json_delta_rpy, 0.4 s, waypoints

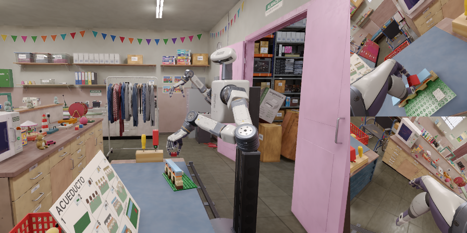R 339 -477 451, 0 0 -100, 100 0 0, 96, tips 15 -12 123, 21 106 124, 4 106 125, -13 107 122, -28 104 102. L 416 254 163, 3 -1 -100, -100 -9 -3, 15, tips 15 -26 124, 15 -68 125, 6 -45 62, -10 -42 56, -22 -42 51. Base. Camera 491 1399 522, -7 -99 -13, -100 7 0

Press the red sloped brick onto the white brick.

{"right": {"position": {"x": 0.0, "y": 0.1, "z": 0.1}}, "left": {"position": {"x": -36.1, "y": -32.6, "z": -31.9}, "rotation": {"roll": -0.2, "pitch": 0.2, "yaw": 5.7}, "grip": 0.01, "thumb": {"thumb_x": 1.1, "thumb_y": -15.9, "thumb_z": -4.1}, "index": {"index_x": 2.2, "index_y": 16.1, "index_z": -4.7}, "middle": {"middle_x": 0.0, "middle_y": 0.7, "middle_z": 0.8}, "ring": {"ring_x": -0.2, "ring_y": -0.2, "ring_z": -0.3}, "little": {"little_x": 0.4, "little_y": 0.0, "little_z": 0.0}}, "base": {"forward": 0.0, "left": 0.1, "turn_left": 0.0}}
